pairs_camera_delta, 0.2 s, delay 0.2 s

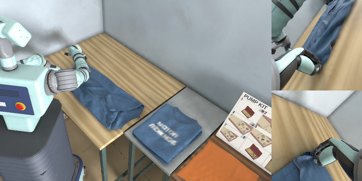R -401 -206 1861, -6 74 67, 36 -61 70, 2, tips 13 36 101, 17 48 103, 3 52 103. L -544 -93 1736, 2 70 71, -95 24 -21, 0, tips 14 -38 100, 18 -45 102, 3 -48 103. Base. Camera 1174, 5 -72 -69

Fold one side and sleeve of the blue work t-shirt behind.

R: position x=-1 y=+4 z=+0 grip=-2 thumb thumb_x=+1 thumb_y=+8 thumb_z=-3 index index_x=+0 index_y=-6 index_z=-2 middle middle_x=+0 middle_y=-4 middle_z=+0 | L: position x=+3 y=+1 z=+3 rotation rx=-0.2 ry=-0.1 rz=+0.1 thumb thumb_x=+1 thumb_y=-9 thumb_z=-3 index index_x=-1 index_y=+7 index_z=-2 middle middle_x=+0 middle_y=+4 middle_z=+0
